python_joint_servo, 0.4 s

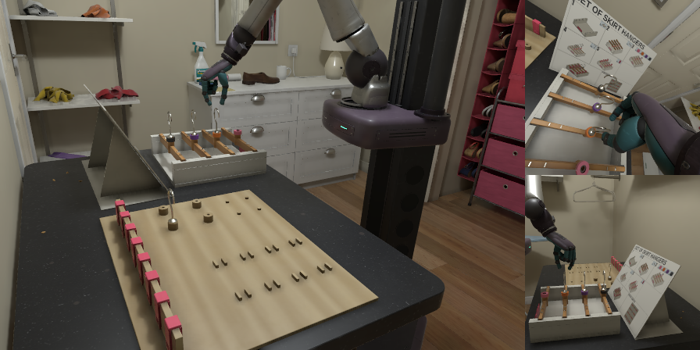R joints 14 33 -42 107 73 45 -97, 436 -296 962, -7 0 -100, 99 -8 -7, 14, tips 16 26 125, 15 67 125, 6 43 74, -10 40 66, -21 39 60. Torso joints 692. Base. Camera 649 987 1223, -27 -89 -37, -96 28 3
arm.servo_j([0.252, 0.576, -0.732, 1.876, 1.275, 0.779, -1.691])
arm.gripper.move(0.014)
arm.move_thumb(0.016, 0.026, 0.125)
arm.move_index(0.015, 0.067, 0.125)
arm.move_middle(0.006, 0.043, 0.074)
arm.move_ring(-0.010, 0.040, 0.066)
arm.move_little(-0.021, 0.039, 0.060)
torso.move(0.692)
base.move(0.000, 0.000, 0.000)

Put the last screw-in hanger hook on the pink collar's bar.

arm.servo_j([0.011, 0.460, -0.713, 1.966, 1.218, 0.635, -1.529])
arm.gripper.move(0.013)
